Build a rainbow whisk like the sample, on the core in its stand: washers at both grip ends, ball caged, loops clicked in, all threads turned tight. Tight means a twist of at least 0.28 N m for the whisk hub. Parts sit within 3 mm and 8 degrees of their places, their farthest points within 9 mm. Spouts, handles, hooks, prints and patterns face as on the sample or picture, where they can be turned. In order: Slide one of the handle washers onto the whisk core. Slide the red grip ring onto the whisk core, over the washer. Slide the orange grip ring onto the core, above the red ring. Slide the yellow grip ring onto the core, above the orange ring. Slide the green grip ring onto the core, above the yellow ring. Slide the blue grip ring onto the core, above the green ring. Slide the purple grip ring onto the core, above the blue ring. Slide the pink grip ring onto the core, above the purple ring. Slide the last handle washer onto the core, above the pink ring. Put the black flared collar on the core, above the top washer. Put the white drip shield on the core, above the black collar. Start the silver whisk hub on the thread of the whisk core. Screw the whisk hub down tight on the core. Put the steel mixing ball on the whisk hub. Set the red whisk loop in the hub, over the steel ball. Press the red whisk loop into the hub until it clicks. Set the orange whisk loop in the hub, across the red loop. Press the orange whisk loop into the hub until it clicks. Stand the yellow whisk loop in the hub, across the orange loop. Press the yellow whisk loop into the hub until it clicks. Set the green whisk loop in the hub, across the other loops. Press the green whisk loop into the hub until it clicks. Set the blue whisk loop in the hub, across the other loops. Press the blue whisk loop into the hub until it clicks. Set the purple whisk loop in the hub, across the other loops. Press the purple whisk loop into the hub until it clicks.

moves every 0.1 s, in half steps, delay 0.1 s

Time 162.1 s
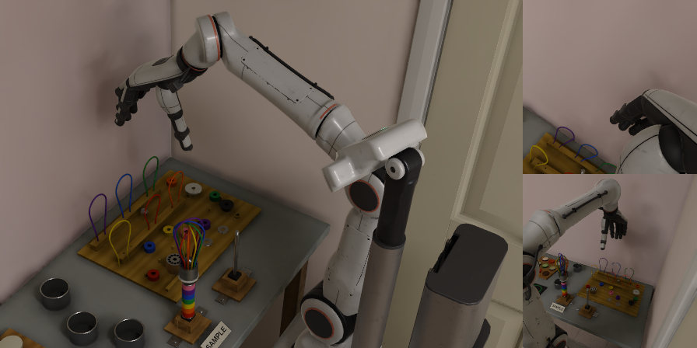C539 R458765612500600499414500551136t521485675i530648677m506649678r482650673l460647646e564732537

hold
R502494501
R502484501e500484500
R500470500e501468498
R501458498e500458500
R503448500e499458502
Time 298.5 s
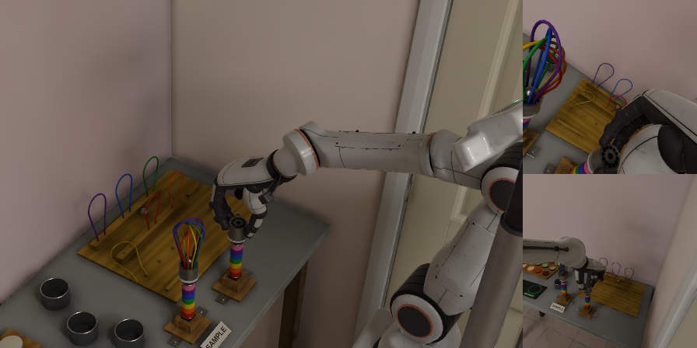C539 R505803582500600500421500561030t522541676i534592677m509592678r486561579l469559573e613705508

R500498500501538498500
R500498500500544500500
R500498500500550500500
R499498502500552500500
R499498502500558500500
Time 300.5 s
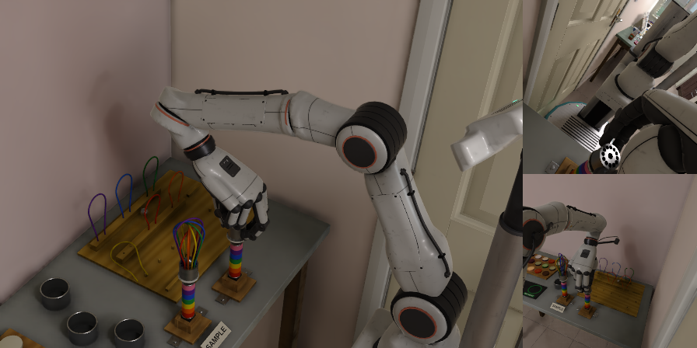C539 R504803582501600501584500446030t521541676i533591677m508592677r486561579l469559573e559712544

R503498500497530503500t500499500i500501500m500501500
Rt500499500i500501500m500501500
R501500498t500499500i500502500m500502500
Rt500498500i500503500m500503500
hold
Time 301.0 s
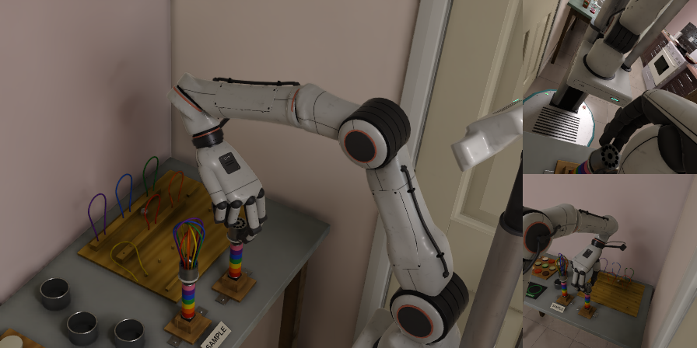C539 R504803582500600500564500423035t521538677i534594678m509594678r486561579l469559573e560713547

Ri500501500
Rm500501500r500500501l500500501
R503498500500488500500t500499500i500501500m500501500r500500504l501497504
R503498500500448500500i500502500r500498505l501497505
R501498498500410500500m500501500r500497509l502496505
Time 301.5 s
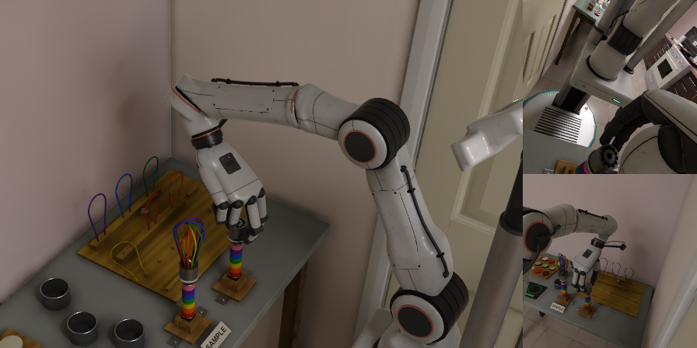C539 R504803583500600500571500429039t521536676i534596678m509597678r486560582l469557575e560713546

R500498497501396498500r500498507l501499506
R501498498501394498500r500500505l501500505
R503498500501394498500r500500503l500501504
R503496500501394498500r500500503
R503496500503394500500l500500502
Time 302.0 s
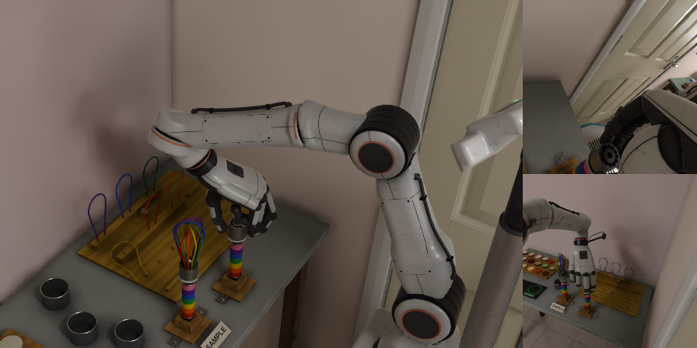C539 R504803582500600499598501518040t521536677i534597678m509598678r486558591l470556583e563709536

R503496500503394500500r500499502
R501496498503394500500
R503498500502392501500
R503498500502392501500
R504496498502394501500
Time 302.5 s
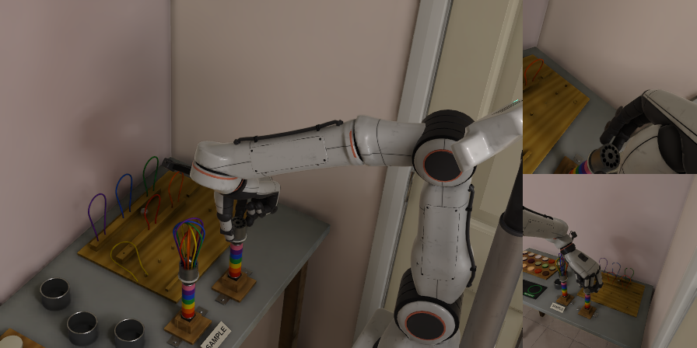C539 R504803582500600499538501593040t521536677i534597678m509598678r486557594l469555584e586702524

R503496497500400503500
R503498500500406503500
R503498500502424504500
R503496500502444504500
R503496500500454503500
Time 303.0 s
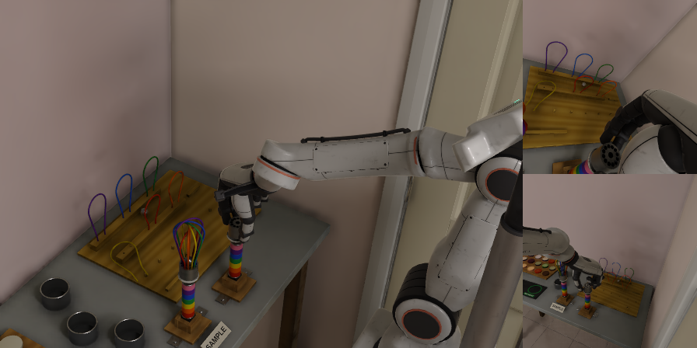C539 R504803582501600499457501590040t521536677i534597678m509598678r486557594l469555584e610703515

R502498501500456503500
R502500501500458503500
R502498504500462503500
R502498504499464502500
R502498501499466502500
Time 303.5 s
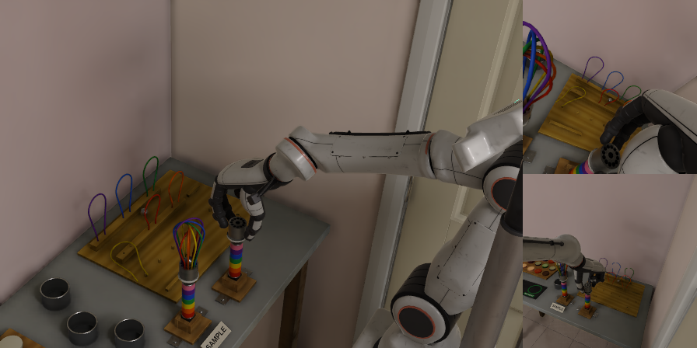C539 R505803582501600500425501566040t521536677i534597678m509598678r486557594l469555584e613705510

R502498501499464502500
R502500501499464502500
R500500503499464502500
R500498503499462502500
R502498501499458502500
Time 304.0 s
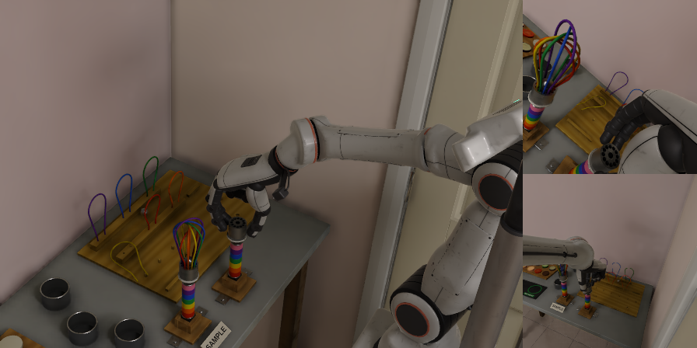C539 R504803582500600500407500537040t521536677i534597678m509598678r486557594l469555584e609704509

R502500501499456502500
R502500501499458502500
R502500501497452500500
R502500501498440499500
R500500503498432499500
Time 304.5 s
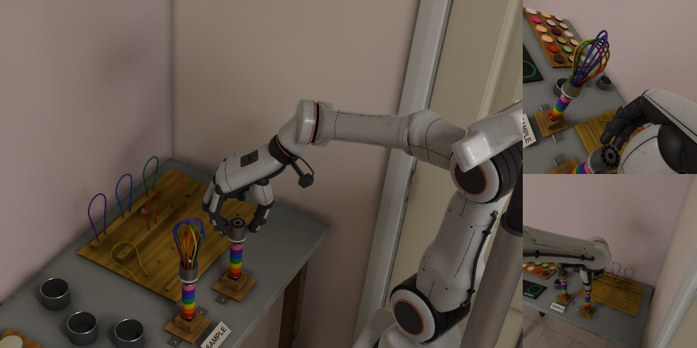C539 R505802582500600500400500494040t521536677i534597678m509598678r486557594l469555584e601702514

R500500503498422499500
R502502501498412499500
R502502501497404497500
R502502501497398497500
R502502501497414497500t500505500i500497500m500495500
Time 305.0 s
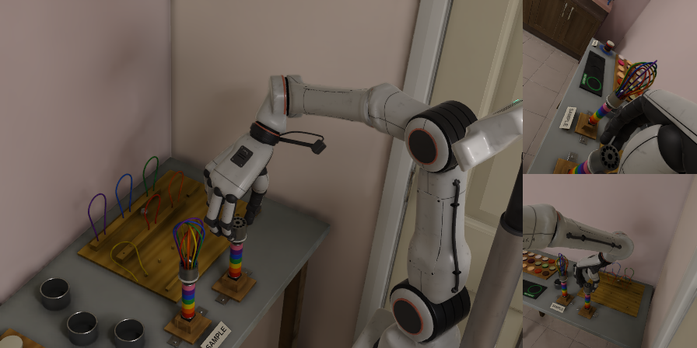C539 R504802582499600501435500424040t521536677i534597678m509598678r486557594l469555584e586703533

R500502500498448496500
R500500500498478496500i500496500m500495500
Rt500499500i500496500m500495500
Rm501500500
Ri500496501m500501500
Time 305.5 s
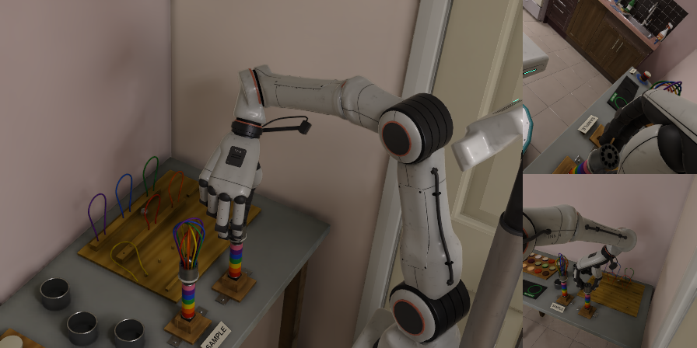C539 R504803583499600500465499406033t521538677i534592678m509592678r486557594l469555584e576706543

Ri500496501
Rt501509498i499498499m500494498r500500499l501500499
Rt502517496i499495497m500490497r500500496l501501496
R503500500500506500500t501515497m500492498
R504498498500544500500t501516496i499493498m499492497r500500496l501501496
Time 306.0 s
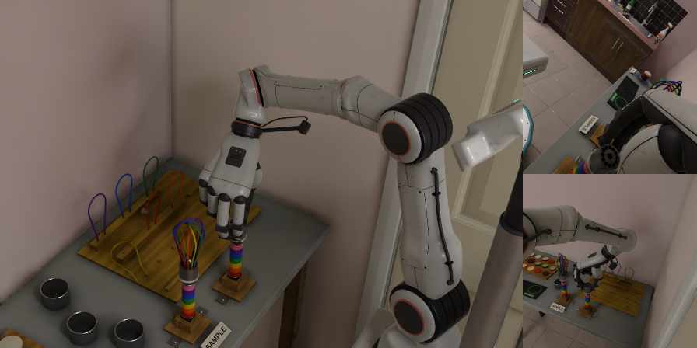C539 R504803583500600500464500407030t521540676i534591678m509591678r486557591l470556582e576706543

R504498498500584500500t501516496r500500496l501501497
R504498498502600501500t503519495i499492498m500490496r500500496l501501497
R503498497502602501500t503522494i498490497m500489496r500501496l500501497
R504498498503594503500t503523494i498489497m500488496r500501496l500501497
R504498498503584503500r500501496l500501497
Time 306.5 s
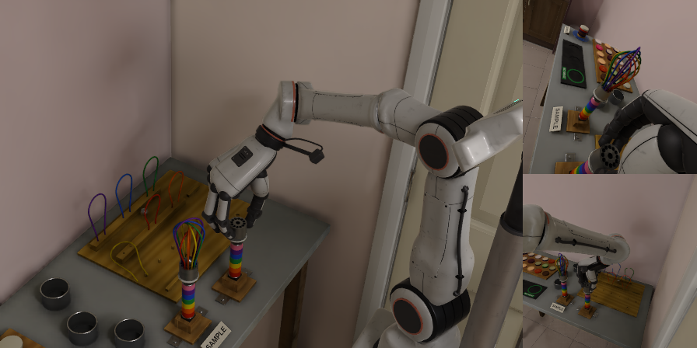C539 R504803582502600498409501458029t520541676i534591677m509591677r486557585l470558577e589702529

R501498498503574503500r500501496l500501497
R501498498503562503500
R501498498503552503500r499502498l500501498
R501498498502546501500
R501498498503544500500
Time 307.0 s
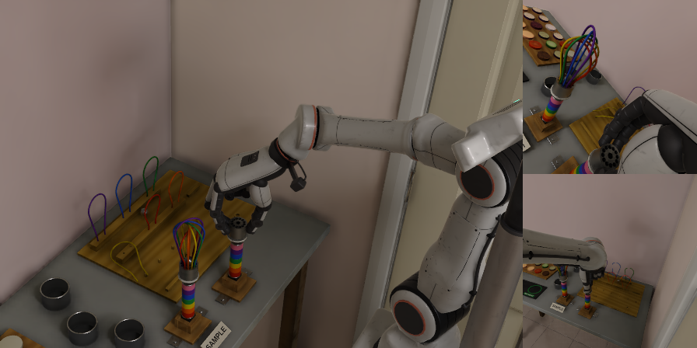C539 R505803582500600498402500518029t520541676i534591678m509591678r486559580l469559573e603703513

R500498500503544500500t504522493r500502499
R501498498502540501500
R500498500502538501500
R500498500501536498500
R500498500501536498500
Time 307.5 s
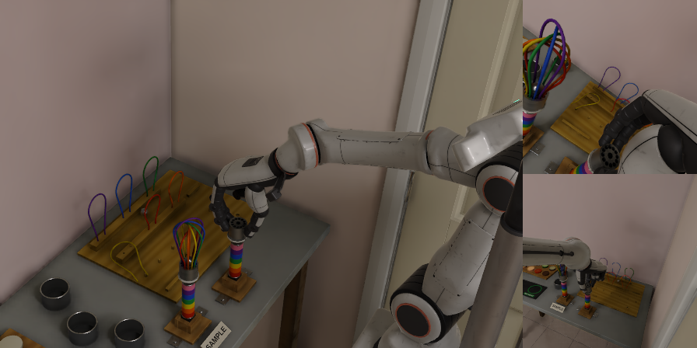C539 R505803582499600499416500553029t521541676i534591678m509591678r486561580l469560572e611704508

R500498500503536500500
R501498498501538498500
R501498498500540500500
R500498500500542500500
R500498500501542498500
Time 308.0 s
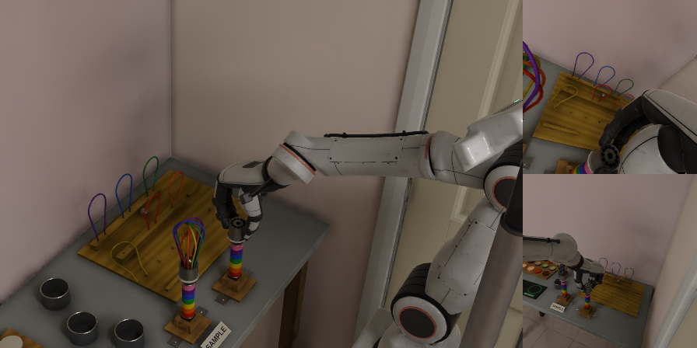C539 R505803582499600499440500580029t521541676i534591678m509591678r486561580l469560572e614705510

R499498502501542498500
R499496502501556498500
R499498502500574497500
R497498500500588497500
R497496500500598497500
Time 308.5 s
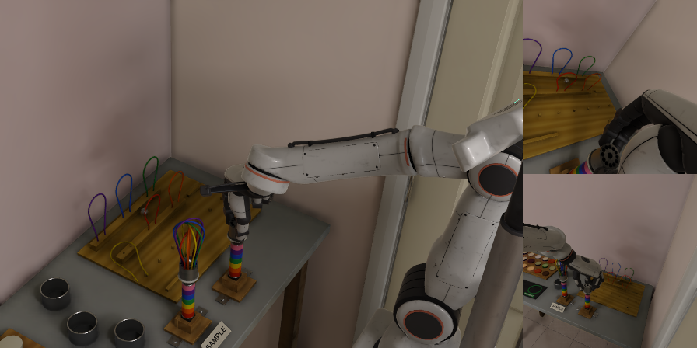C539 R505803582499600499491501600029t521541676i534591678m509591678r486561580l469560572e607703517

R499498502500604497500
R499498502498604499500
R500498500498604499500
R502500501497606497500
R502500501497606497500
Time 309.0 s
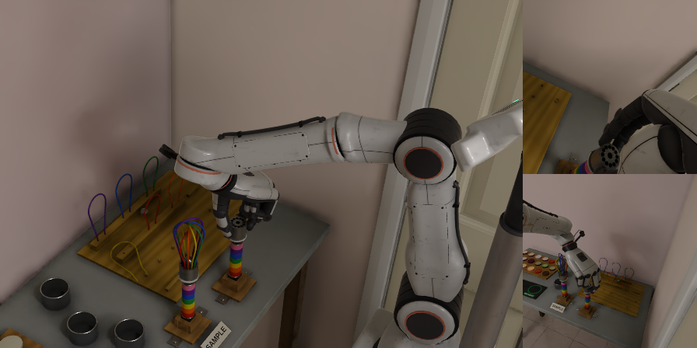C539 R504803582499600500577501564029t521541676i534591678m509591678r486561580l469560572e579703527

R502500501498608499500
R502500501498606499500
R502500501497606500500
R503500500496608502500
R503500500497606503500
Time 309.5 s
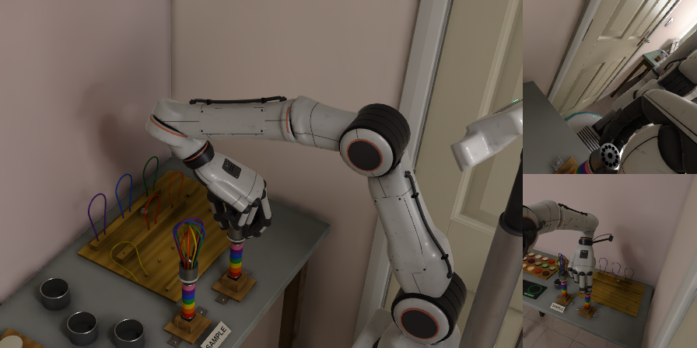C539 R504803583500600501595500470029t521541676i534591678m509591678r486561580l469560572e560711539

R503498500499592502500t502513497i499493498m500492497
R503498500497556500500t500502500i500499500m500499500
R503498500497524503500t500499500i500501500m500501500
R501498498497508503500t500499500i500502500m500502500
Rt501499500i500502500m500502500
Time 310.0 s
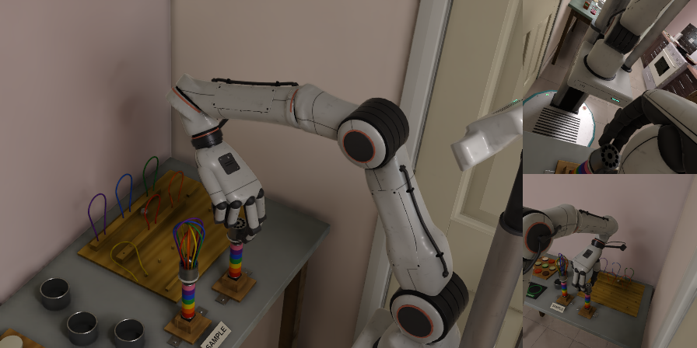C539 R504803583500600500564500423032t520539676i534592678m509593678r486561580l469560572e560713547

Rt501498500i500503500m500502500
Rt501497500i500504500m500503500
R503498500i500503500
R503498500500492500500m500503500r500500504l500500503
R503498500502456501500i500501500r500499506l501497507
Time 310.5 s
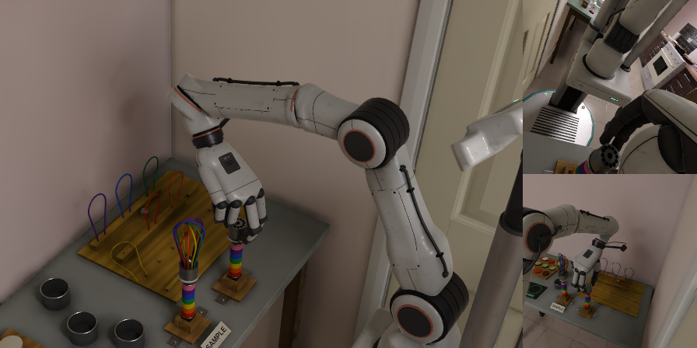C539 R504803583500600499564499423039t521536676i534597678m509596678r486561580l469560572e560713547

R501498498502416501500r500497510l500498505
R500498497501396498500r500498506l501497507
R501498498501392498500l501498505
R501498498501392498500r500500503
R503496500501394498500l500500503
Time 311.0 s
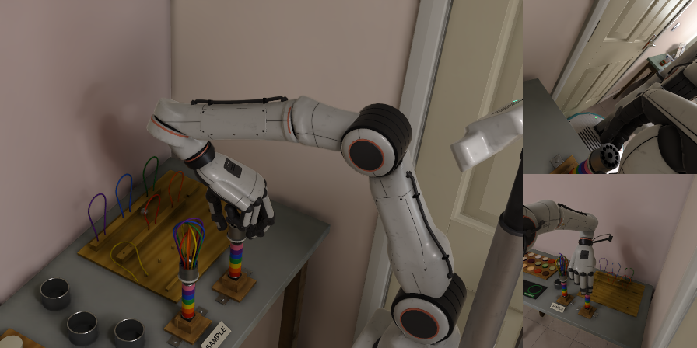C539 R504803583499600499600501495041t521536676i534597678m509598678r486558589l470555582e560711539

R501496498503394500500r500500503l500500502
R504496498503394500500r500499502
R504496498503394500500
R503496500502394501500r500499501
R501498498502394501500
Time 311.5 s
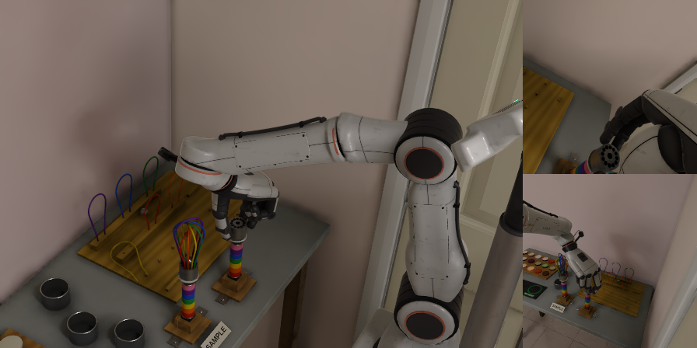C539 R504803582500600499559501581041t521536676i534597678m509598678r486557593l469555585e579703527

R503498497502394501500
R504498498502398501500
R504496501500404503500
R503496500502422504500
R503496500502442504500
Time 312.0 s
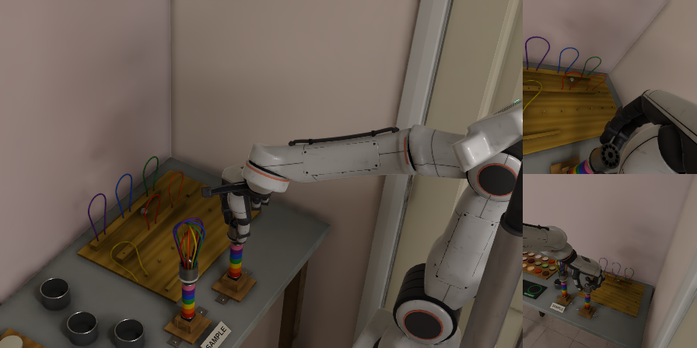C539 R504803582501600499469502595041t521536676i534597678m509598678r486557594l469555585e607703517

R503498500500452503500
R502498501500456503500
R502498501500456503500
R502498501500460503500
R503498503499464502500
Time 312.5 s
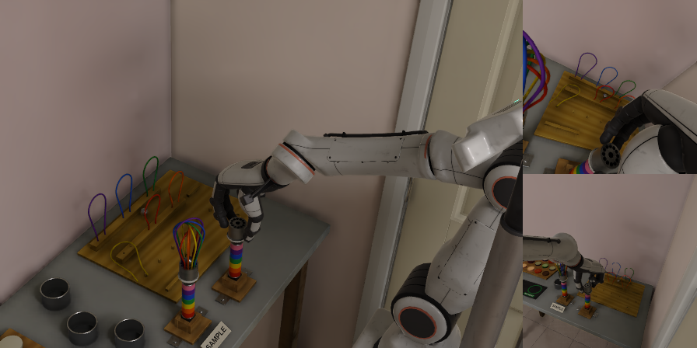C539 R504803582500600500431501573041t521536676i534597678m509598678r486557594l469555585e613704510

R503500503499464502500
R500498503499464502500
R500498503499464502500
R502500501499464502500
R502500501499462502500
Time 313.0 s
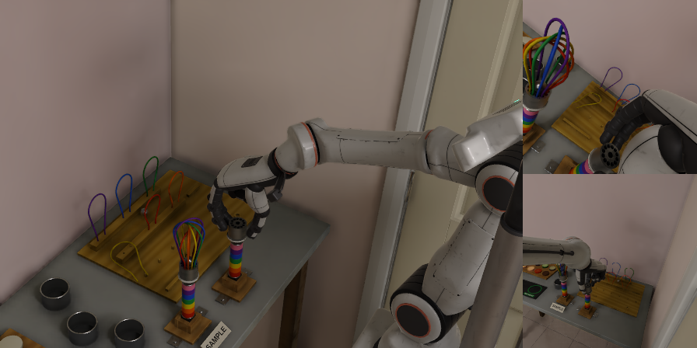C539 R505803582501600500411501545041t521536676i534597678m509598678r486557594l469555585e610704508

R502498501499460502500
R500498503500458500500
R499500502500458500500
R500500500499454502500
R502500501497444500500
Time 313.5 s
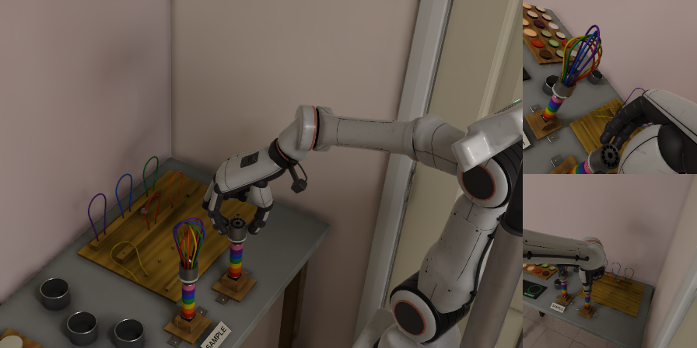C539 R504803582500600501400500508041t521536676i534597678m509598678r486557594l469555585e603703512

R502500501497432500500
R500502503498424499500
R500500503498416499500
R502500501497408497500
R502502501497398497500
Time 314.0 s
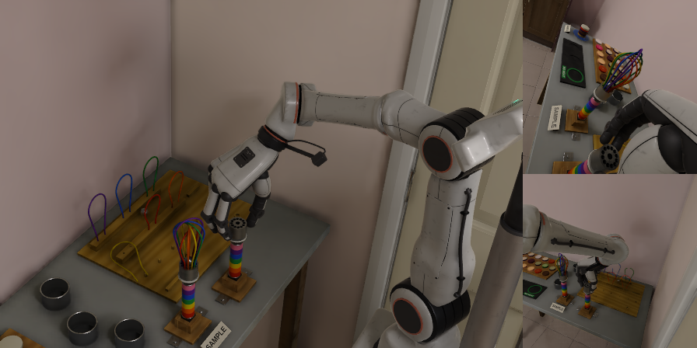C539 R504802582499600501419500442041t521536676i534597678m509598678r486557594l469555585e591702527

R502502501498404496500t500503500i500497500m500496500
R502502501498438496500t500504500i500495500m500494500
R500500500498472496500t500504500
R503500500498490496500t500504500i500495500m500494500
Rt500499500i500495500m500499500
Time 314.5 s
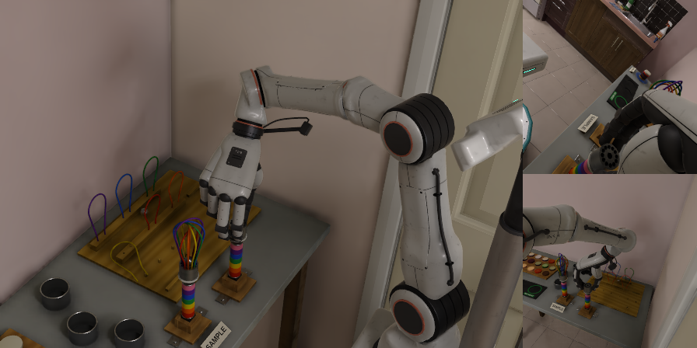C539 R504803583499600500465500406033t522539677i534593678m509593678r486557594l469555585e577706542

Rt499500500i500499500m500499499
Rt500510498i499497499m500495498r500500498l501500498
Rt502520495i498494498m500491497r500500496l501501496
Ri499493498r500500496
Ri499492498m499491497r500500496l501501496
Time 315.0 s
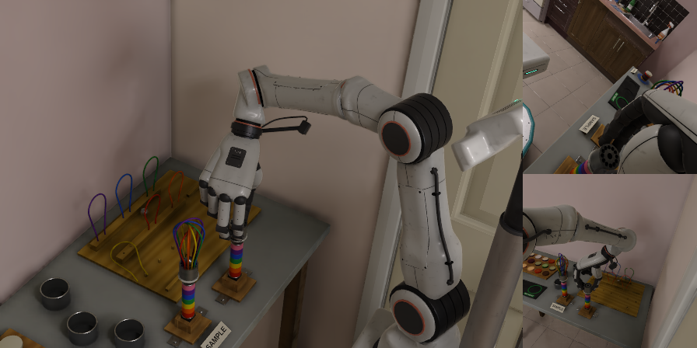C539 R504803583500600500465500406029t521541676i533591678m509591678r486557591l470556582e576706543

R501498498500528500500r500500496l501501496
R501500498500570500500r500500496
R504498498502596501500t502518495i499491497m500490496r500501496l500501497
R504498498503604503500t502520494i498490497m500489496r499501496l500501497
R504498498502596504500t502524493i498488496m500487495r499501496l500501497
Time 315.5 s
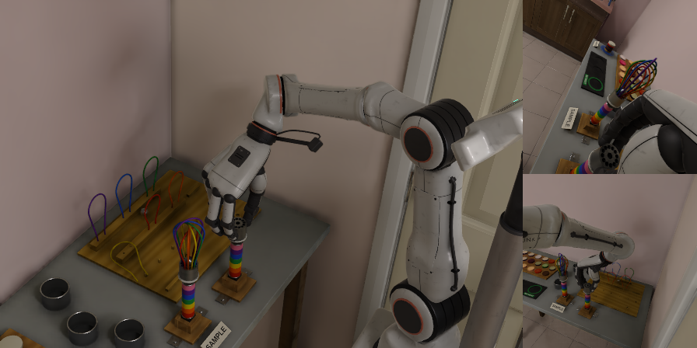C539 R504803583502600499423501436029t521541676i534590678m509591678r486558585l470557576e584703535

R504498498502586504500i498489497r499501497l500501497
R503498500503580503500t503524493r500501497
R501498498503568503500r500502498l500501498
R501498498503556503500
R501498498503546500500
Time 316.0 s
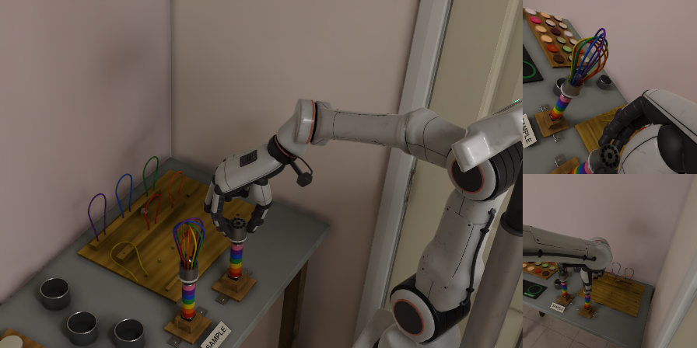C539 R504803582500600498400500505028t521541676i534590678m509591678r486559580l469559573e600702516

R501498498503544500500r499502499
R501498498503546500500
R501498498502542501500
R500498500502538501500
R500498500503536500500
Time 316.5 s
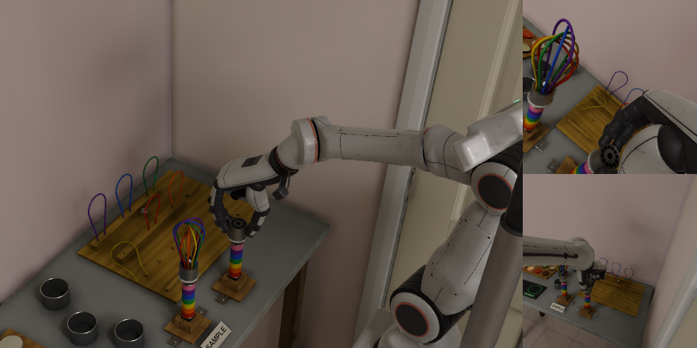C539 R505803582500600499410500545028t521541676i534590678m509591678r485561579l469560572e609704509

R500498500503536500500
R501498498500536500500
R501498498500536500500
R500498500501538498500
R500498500501540498500
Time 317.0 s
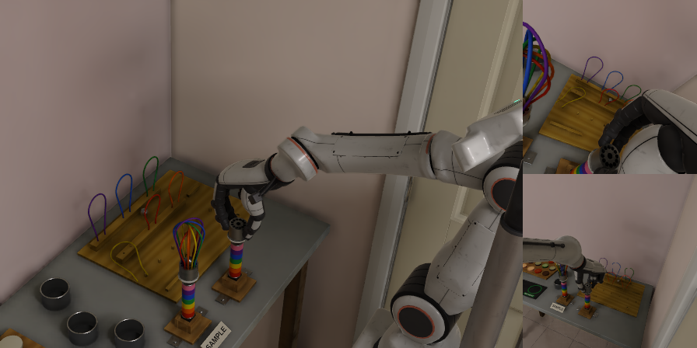C539 R505803582499600499430500572028t521541676i534590678m509591678r485561579l469560572e613705509

R499498502501542498500
R500498500501542498500
R500498500501546498500
R500498500501562498500
R499498502501580498500t504524493
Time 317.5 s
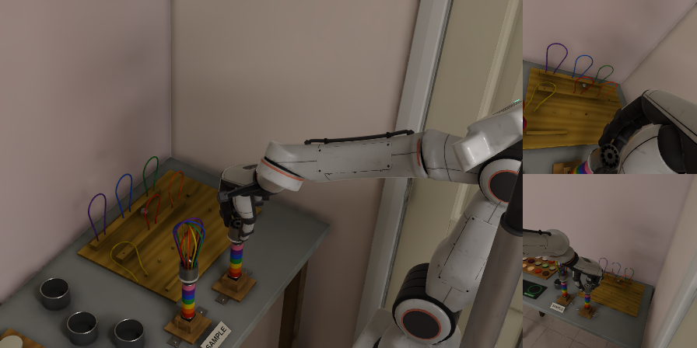C539 R505803582499600499466500594028t521541676i534590678m509591678r485561579l469560572e611704514

R497498500498592499500
R497498500498600499500
R499498502500606497500
R499498502500608497500
R500498500497606497500
